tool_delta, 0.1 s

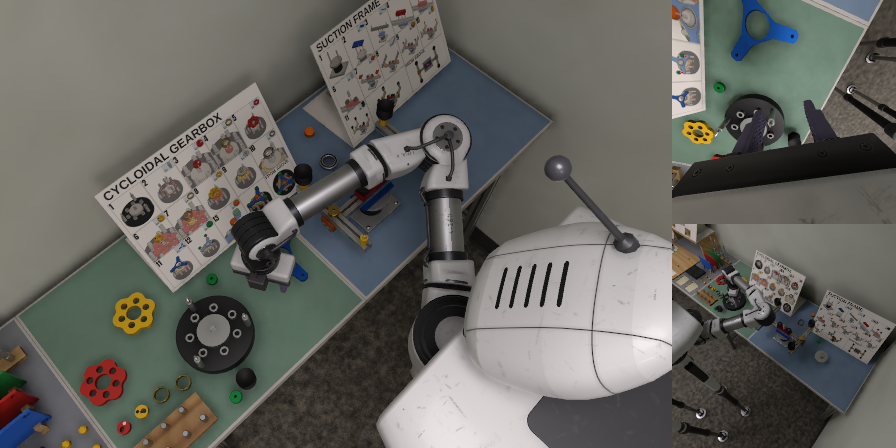R -124 1059 403, 0 100 1, 97 0 -25, 54. Base. Camera 1227, 1 89 45, 100 -1 0

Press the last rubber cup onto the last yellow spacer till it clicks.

R448500520500499500500 B500500500
